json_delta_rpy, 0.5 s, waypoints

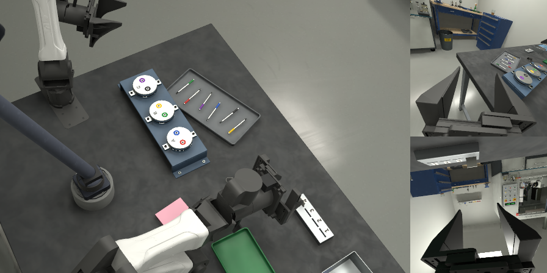R 348 -295 129, 97 0 -25, -2 100 -7, 75. L 300 390 116, 77 -62 -18, -63 -78 2, 75. Camera -199 -674 1306, 33 43 -84, 83 -55 5

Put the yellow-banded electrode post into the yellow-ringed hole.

{"left": {"position": {"x": 0.6, "y": -2.1, "z": -0.7}, "rotation": {"roll": 0.2, "pitch": 0.3, "yaw": -0.8}, "grip": 0.92}}
